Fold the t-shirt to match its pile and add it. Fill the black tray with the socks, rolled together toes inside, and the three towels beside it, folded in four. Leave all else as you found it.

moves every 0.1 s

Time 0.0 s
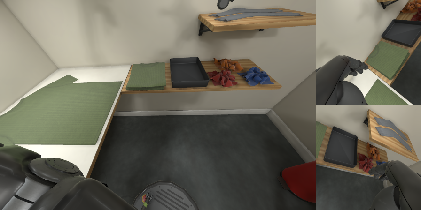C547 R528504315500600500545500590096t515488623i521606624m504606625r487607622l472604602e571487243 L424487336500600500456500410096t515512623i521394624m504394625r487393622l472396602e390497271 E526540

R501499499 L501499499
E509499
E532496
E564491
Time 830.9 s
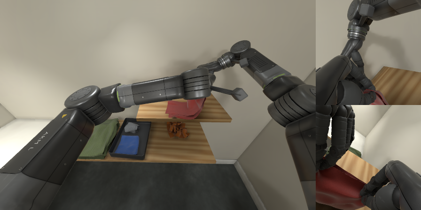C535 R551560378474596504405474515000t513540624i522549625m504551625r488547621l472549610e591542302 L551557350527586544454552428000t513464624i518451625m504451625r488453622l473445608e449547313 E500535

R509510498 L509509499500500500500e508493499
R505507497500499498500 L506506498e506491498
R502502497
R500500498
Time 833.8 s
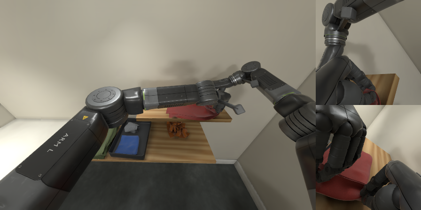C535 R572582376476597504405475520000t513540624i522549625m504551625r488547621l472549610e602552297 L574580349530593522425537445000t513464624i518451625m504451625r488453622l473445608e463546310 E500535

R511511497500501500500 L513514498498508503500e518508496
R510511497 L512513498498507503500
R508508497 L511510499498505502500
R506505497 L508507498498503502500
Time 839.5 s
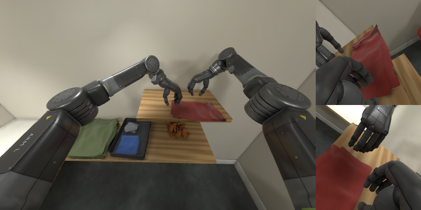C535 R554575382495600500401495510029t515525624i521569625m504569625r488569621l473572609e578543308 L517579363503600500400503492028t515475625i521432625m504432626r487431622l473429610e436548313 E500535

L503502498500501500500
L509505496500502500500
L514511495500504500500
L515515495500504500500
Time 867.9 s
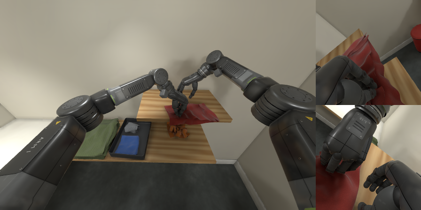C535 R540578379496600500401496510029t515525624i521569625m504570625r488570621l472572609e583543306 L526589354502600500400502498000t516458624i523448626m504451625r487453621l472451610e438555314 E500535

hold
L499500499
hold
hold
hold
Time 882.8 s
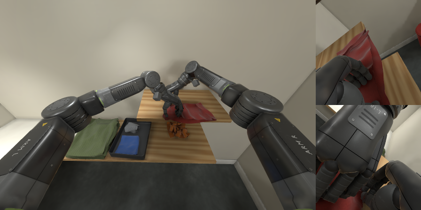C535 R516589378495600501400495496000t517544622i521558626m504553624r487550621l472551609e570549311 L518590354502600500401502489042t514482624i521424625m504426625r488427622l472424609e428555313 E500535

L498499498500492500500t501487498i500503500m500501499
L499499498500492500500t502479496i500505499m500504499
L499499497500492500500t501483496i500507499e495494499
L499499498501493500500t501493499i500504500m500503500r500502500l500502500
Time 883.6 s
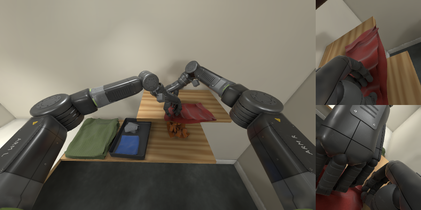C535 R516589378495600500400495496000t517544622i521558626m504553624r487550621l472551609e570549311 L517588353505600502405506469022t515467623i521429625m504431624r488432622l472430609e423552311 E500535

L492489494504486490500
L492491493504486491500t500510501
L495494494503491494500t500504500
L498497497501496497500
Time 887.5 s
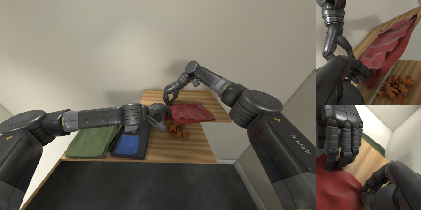C535 R517589378495600500400495496000t517544622i521558626m504553624r487550621l472551609e571549311 L507594348523593529442537428060t515491624i521416625m504416625r488416622l473413609e403562304 E500535

R500499496 L498502497503500497500
R500499495 L497503496505500495500
R500499495 L497503495506500495500
R500499495 L497503494507500494500m500501500e492515492
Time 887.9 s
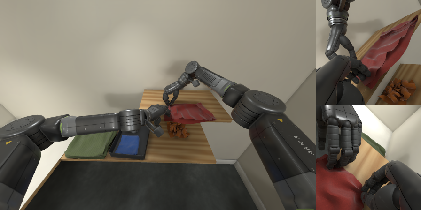C535 R516589377495600501400495496000t517544622i521558626m504553624r487550621l472551609e572549311 L506595348528589535444545430060t515491624i521415625m504415625r488415622l473413609e400567302 E500535

R500499495 L497503494508500494500e492515492
R500499495 L497503495508500494500e492518491
R500499495 L498503495507500494500m500502500
R500499495 L498502496506500495500
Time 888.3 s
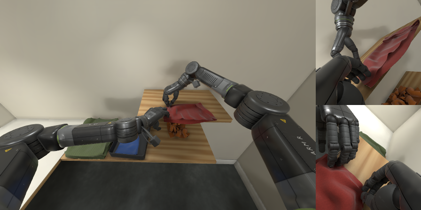C535 R516589376495600501400495496000t517544622i521558626m504553624r487550621l472551609e574550310 L505596346535582544449557435060t515491624i521415625m504415625r488415622l473413609e397573298 E500535

R501499496e502496499 L498502496505500496500m500501500
L499501497
hold
R500499498
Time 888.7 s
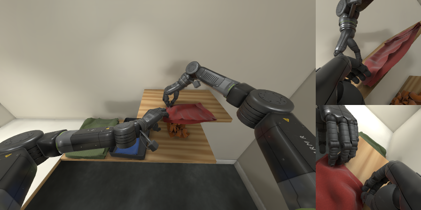C535 R516589375495600501400495496000t517544622i521558626m504553624r487550621l472551609e575548310 L505596346538579548451561438060t515491624i521415625m504415625r488415622l473413609e396577296 E500535

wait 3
L500499499501500500500t500495500i500505500m500505500r500505500l500504500
Rt500515494 L501498500
R500499498 L502498500i500505500m500505500r500505500l500504500
L502498500t500496500i500505500m500505500r500505500l500504500
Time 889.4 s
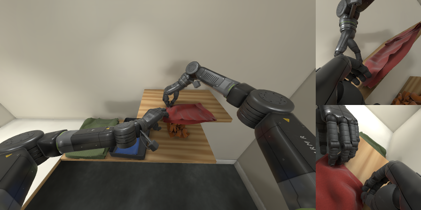C535 R516589375495600500400495496000t517545623i521558626m504553624r487550621l472551609e576548310 L505596346538579548451562439052t515486624i521419625m504418626r488420622l473417609e396577297 E500535

L502497500501500499500t500496500i500505500m500505500r500505500l500504500
Rr500499500 L502497500t500496500i500505500m500506500r500506500l500504500
R500499498 L502498501t500496500i500505500m500506500r500506500l500504500
L502497501t500496500i500505500m500506500r500506500l500504500
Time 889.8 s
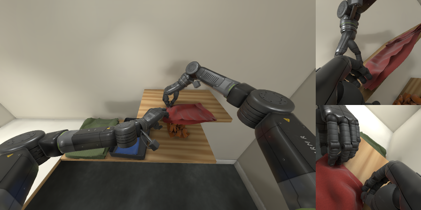C535 R516589375495600500400495496000t517545623i521558626m504553624r487549621l472551609e576548310 L506595347539578549452563439043t515482624i521424626m504424626r488427622l473422609e397578297 E500535

R500499497 L502497500501500500500t500496500i500506500m500506500r500506500l500504500
L502498500t500496500i500506500m500506500r500506500l500504500
L502498500t500496500i500506500m500506499r500506500l500504500
L502498500500500499500t500495500i500506500m500507499r500506500l500504500
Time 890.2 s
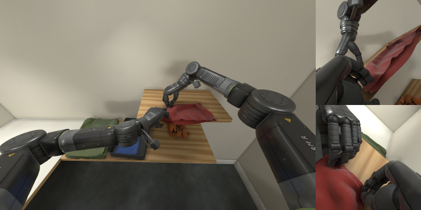C535 R516589374495600501400495496000t517545623i521558626m504553624r487549621l472551609e576548310 L507594347539577550452563440034t515478625i521429626m504428626r488433622l473427609e397577297 E500535

L502498500501500499500t500495500i500506500m500506500r500506500l500504500
R501499498 L502498500t500495500i500507500m500506500r500506500l500505500
L502497500t500495500i500507500m500506500r500506499l500505500
L502497500t500495500i500508499m500507499r500506499l500505500
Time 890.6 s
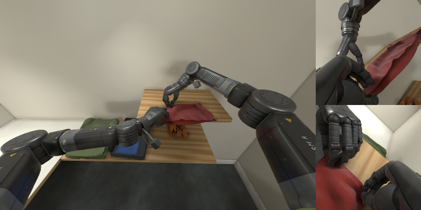C535 R517589374495600501400495496000t517545623i521558626m504553624r487549621l472551609e577548310 L507593348540576551452564440021t515472625i521436626m504435626r488442622l472433609e398578298 E500535

R500499498 L502498500t500495500i500508499m500507499r500506500l500506500
L502498500501500499500t500495500i500508499m500507499l500506500
R500499498 L502497500t500495500i500507500m500506500r500505500l500506500
R500499498 L502496500t500495500i500507500m501506500r500506500l500506500
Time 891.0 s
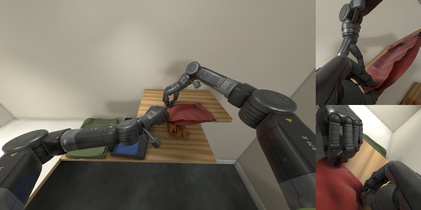C535 R516589374495600501400495496000t517545623i521558626m504553624r487549621l472551609e577548309 L508592348541576551453565441009t516466625i521443626m503441626r488448622l472440610e398578298 E500535

L502496500t499494500i500508499m501507499l500506500
R500499498 L502496500t499494500i500509498m500507499l500506500
L501497499t499493499m500507499l500506500
L500497498t500491499m500506499l501505500
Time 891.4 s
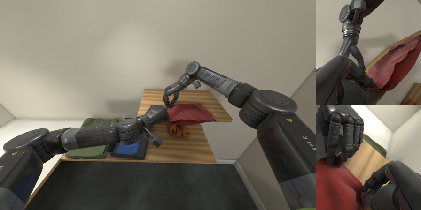C535 R516589374495600501400495496000t517545623i521558626m504553624r487549621l472551609e577548309 L509591349541576551453565441000t515463626i522449626m504447626r488453622l472448610e399577299 E500535

Lt500494498i499503499m500502499
R500499498 Lt501487496i498508497m500503498
Lt502479492i498512495m501505497
Lt503474490i498515494m501507497
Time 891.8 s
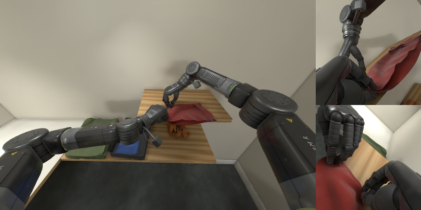C535 R516589374495600501400495496000t517545623i521558626m504553624r487549621l472551609e577548309 L509591348541576551453565441000t515462625i522449626m504449626r488453622l473451610e399577299 E500535

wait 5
R501500499
hold
R501499499
R501499499
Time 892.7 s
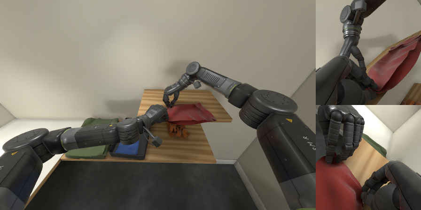C535 R517589374495600500400495496000t517545623i521558626m504553624r487549621l472551609e577548309 L509591348541576551453565441000t514461625i524450626m504449626r488453622l473451610e399577299 E500535

hold
hold
R499494500499501500500t500514494 L501492500499501501500
R498489501 L501485502497503503500e499475505
R498482504500503502500 L502476504494507505500
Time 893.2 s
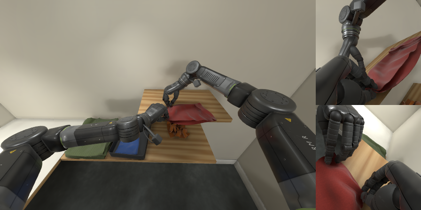C535 R516587374495600500400495497000t517545623i521558626m504553624r487549621l472551609e576548310 L509589349540577549451564441000t514461625i524450625m504449626r488453622l473451610e399573300 E500535

R499479505500505504500 L502471506493509507500
R500476506500506506500 L504467507493510507500
R501475506500506507500 L505467507493510507500
R501474505500506507500 L504467506494509506500
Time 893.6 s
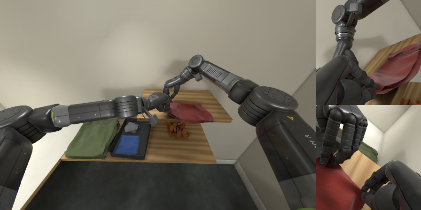C535 R516579377488599500401488504000t517545623i521558626m504553624r487549621l472551609e575545309 L510578351538585536438553442000t514460625i524450625m504449626r488453622l473451610e400554302 E500535

R500472504501506506500 L504467504495507505500
R499471503501505506500 L503467503496506504500e508463498
R500470502501505506500 L504467502497506504500e509467498
R500470501501505507500 L503467502497507504500
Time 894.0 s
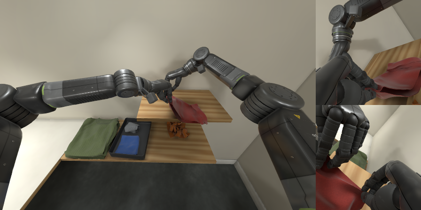C535 R515568379480598502403480511000t517545623i521558626m504553624r487549621l472551609e576542309 L511565353535589528429545446000t514460625i524450625m504449626r488453622l473451610e402538301 E500535

R500468501501506507500 L503467501497507504500
R500469500501505507500 L503468501497506504500
R499469500501505506500e503488496 L502467500497506503500
R499469499501504505500 L501468499498505502500
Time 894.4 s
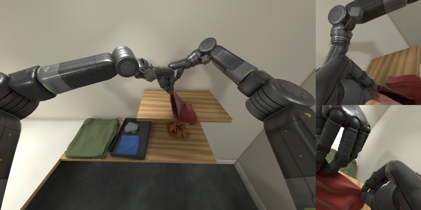C535 R515556380471595505406470518000t517545623i521558626m504553625r487549621l472551609e578539307 L512553354533592521422539451000t514460625i524450625m504449626r488453622l473451610e407532301 E500535

R499469499501504505500 L500468499499503502500
R498469499502503505500 L500468499499502501500
R499469499502503505500 L500468499499502501500e510488500
R499469499501503505500 L499468499499502501500e510487499
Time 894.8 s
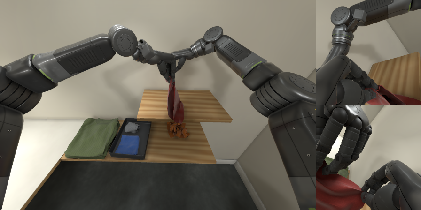C535 R514544380465593508409464522000t517545623i521558626m504553625r487549621l472551609e578534306 L512540354532593519420537453000t514460625i524450626m504449626r488453622l473451610e410528302 E500535

R498469498501503505500 L500467499500502501500e511487499
R498469498501503505500 L499467499500502501500e512488500
R498469498502503505500 L499468498e513489500
R498472499502503504500 L499472498499502500500e512490500
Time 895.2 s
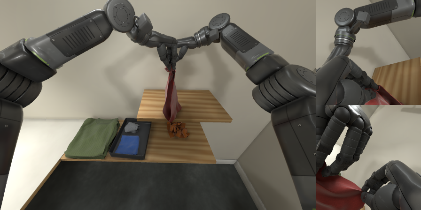C535 R514531380459590511413457525000t517545623i521558626m504553625r487549621l472551609e576530305 L512528354531593518418536455000t514460625i524450626m504449626r488453622l473451610e415523301 E500535

R498476499501502503500 L499476498
R498481499501502503500 L499481499
R499487498 L499486499500501501500
R500492498 L500492498
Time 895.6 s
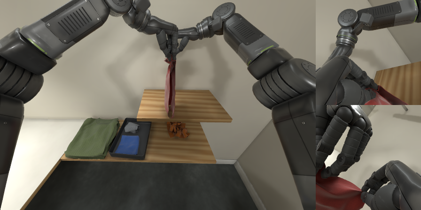C535 R513524381456589514415454526000t517545623i521558626m504553625r487549621l472551609e575527304 L512520355531594516417535456000t514460625i524450626m504449626r488453622l473451610e418520301 E500535

hold
hold
hold
hold
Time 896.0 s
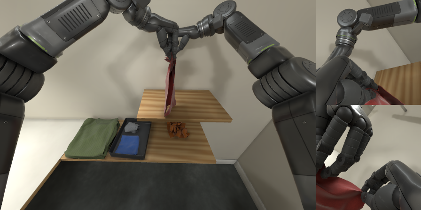C535 R513523380456589514415454526000t517545623i521558626m504553625r487549621l472551609e574526304 L512519355530594516417535457000t514460625i524450626m504449626r488453622l473451610e419519301 E500535

hold
hold
hold
hold
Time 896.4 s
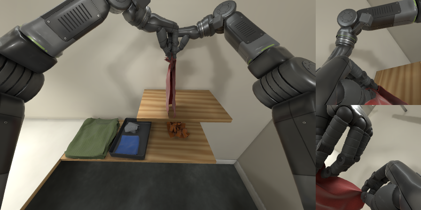C535 R513523380456589514415454526000t517545623i521558626m504553625r487549621l472551609e574526304 L512519355530594516417535457000t514460625i524450626m504449626r488453622l473451610e419519301 E500535

hold
hold
hold
hold
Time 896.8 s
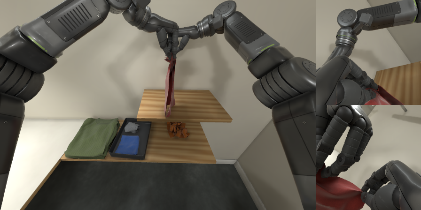C535 R513523380456589514415454526000t517545623i521558626m504553625r487549621l472551609e574526304 L512519355530594516417535457000t514460625i524450626m504449626r488453622l473451610e419519301 E500535

hold
hold
hold
hold
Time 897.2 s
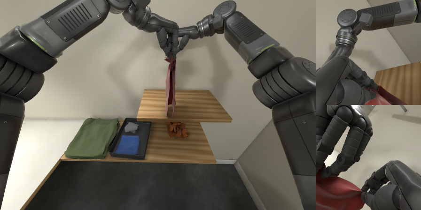C535 R513523380456589514415454526000t517545623i521558626m504553625r487549621l472551609e574526304 L512519355530594516417535457000t514460625i524450626m504449626r488453622l473451610e419519301 E500535

hold
hold
hold
hold
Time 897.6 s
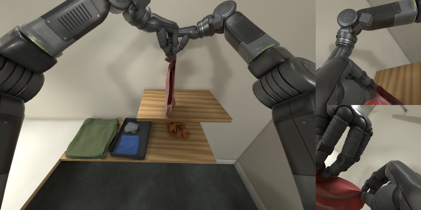C535 R513523380456589514415454526000t517545623i521558626m504553625r487549621l472551609e574526304 L512519355530594516417535457000t514460625i524450626m504449626r488453622l473451610e419519301 E500535

hold
hold
hold
hold
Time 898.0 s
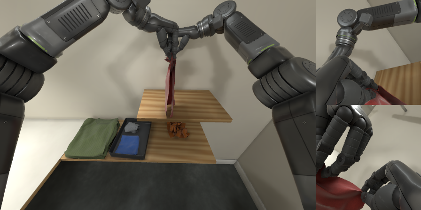C535 R513523380456589514415454526000t517545623i521558626m504553625r487549621l472551609e574526304 L512519355530594516417535457000t514460625i524450626m504449626r488453622l473451610e419519301 E500535

hold
hold
hold
hold
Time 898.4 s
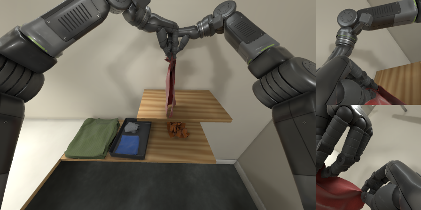C535 R513523380456589514415454526000t517545623i521558626m504553625r487549621l472551609e574526304 L512519355530594516417535457000t514460625i524450626m504449626r488453622l473451610e419519301 E500535

hold
hold
hold
hold
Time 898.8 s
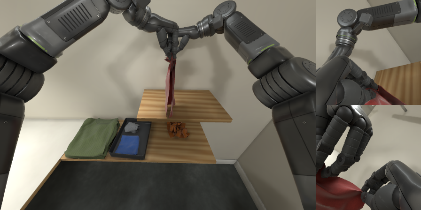C535 R513523380456589514415454526000t517545623i521558626m504553625r487549621l472551609e574526304 L512519355530594516417535457000t514460625i524450626m504449626r488453622l473451610e419519301 E500535

hold
hold
hold
R503504499 L504504499
R507509499 L509508500
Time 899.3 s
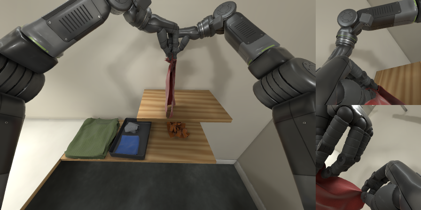C535 R514524381456589514415454526000t517545623i521558626m504553625r487549621l472551609e575527304 L513520355531594516417535457000t514460625i524450626m504449626r488453622l473451610e419519301 E500535

R514514500500500499500 L515514501500501500500
R518515500 L520516501500502500500
R521516500499500498500 L523517500500502499500
R522515500499500497500e509504498 L524515500
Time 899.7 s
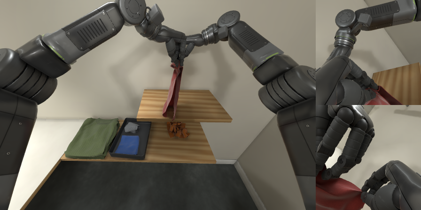C535 R521531381458590513414456527000t517545623i521558626m504553625r487549621l472551609e580531304 L521527356531594516416535458000t514460625i524450626m504449626r488453622l473451610e422522303 E500535

R523513499499499496500e506501498 L524514499
R524512499499499496500 L523512499501501498500
R524512499499499497500 L524512498e514503505
R524512499499500497500 L524514498501501498500
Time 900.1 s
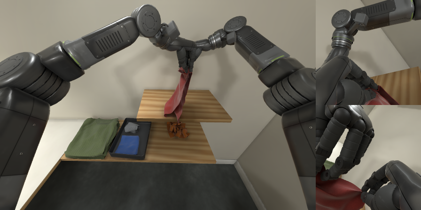C535 R531536381462592511412460526000t517545623i521558626m504553625r487549621l472551609e583532303 L531533356533593516416537459000t514460625i524450626m504449626r488453622l473451610e428524306 E500535

R524513499499499496500 L524514499
R523514499499499496500 L523515499501500499500
R521516499499499496500 L522515498501500498500
R520516498499499496500 L521516498
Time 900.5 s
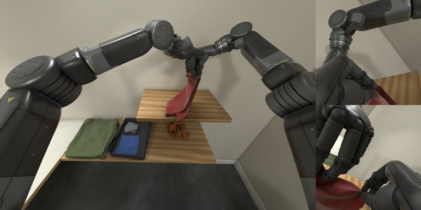C535 R541543382466594510410465526000t517545623i521558626m504553625r487549621l472551609e586534303 L540539356535592517417539460000t514460625i524450625m504449626r488453622l473451610e434526307 E500535

R519516498499499496500 L520517498
R519516498499498495500 L520517498501500499500e515505503
R520517498499498495500 L520517498501500498500e514505503
R519518498499498496500 L519518498
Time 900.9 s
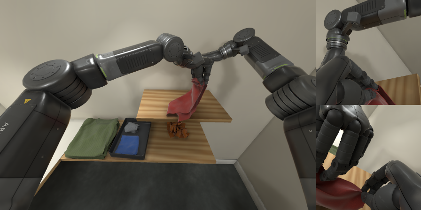C535 R549550381472596507408471524000t517545623i521558626m504553625r487549621l472551609e587536303 L549546356536592517417540461000t514460625i524450625m504449626r488453622l473451610e440528309 E500535

R519518498499499496500 L519519498
R519518499499499496500 L520519499500500499500
R519518498499499496500 L520519498
R518518498499498497500 L519518498
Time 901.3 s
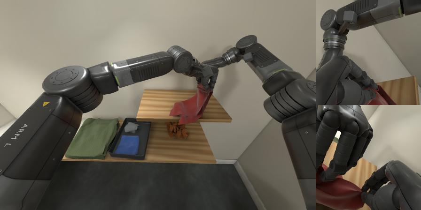C535 R558558381476597506406475523000t517545623i521558626m504553625r487549621l472551609e587538303 L557555356537591517418541461000t514460625i524450625m504449626r488453622l473451610e446532310 E500535

R516516498500498497500 L516517498
R512514498500499497500 L513514498
R509511498500499497500 L509511498
R506507497 L507507498
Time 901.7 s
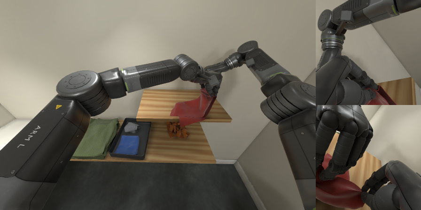C535 R563563381479598505405478521000t517545623i521558626m504553625r487549621l472551609e586540304 L562560355537591517418541461000t514460625i524450625m504449626r488453622l473451610e451535310 E500535

R502503497 L503503498
hold
hold
hold
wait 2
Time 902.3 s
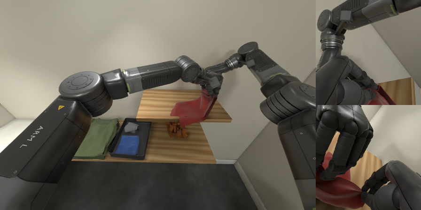C535 R564564381479598505405479521000t517545623i521558626m504553625r487549621l472551609e586540304 L563561355537591517418541461000t514460625i524450625m504449626r488453622l473451610e452535310 E500535

R496498497 L497498498
hold
hold
hold
R493495498500501501500 L494495499e498495499
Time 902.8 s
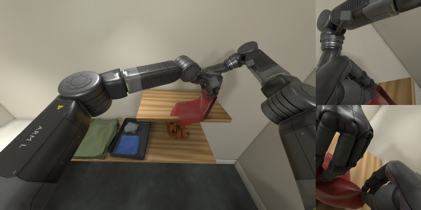C535 R563564381479598505405479521000t517545623i521558626m504553625r487549621l472551609e587540304 L563561355537591517418541461000t514460625i524450625m504449626r488453622l473451610e452535310 E500535

R488490499501502502500 L488490500501499501500e493492499
R481484500502502503500 L481484501e488491499
R477480500503503503500e505494496 L476481501501499502500
R474479500503503504500e505493496 L474480501501499502500
